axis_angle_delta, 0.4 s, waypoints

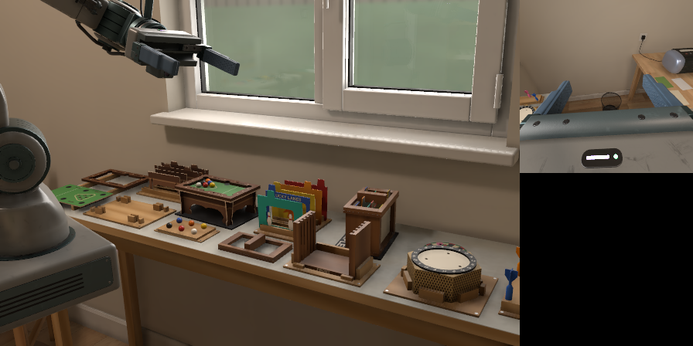R 260 -295 485, 8 -96 -26, -99 -11 12, 110. Base. Camera -234 -993 578, 62 73 -29, 75 -66 -3

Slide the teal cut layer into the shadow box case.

base: 1.0 0.0 0.0
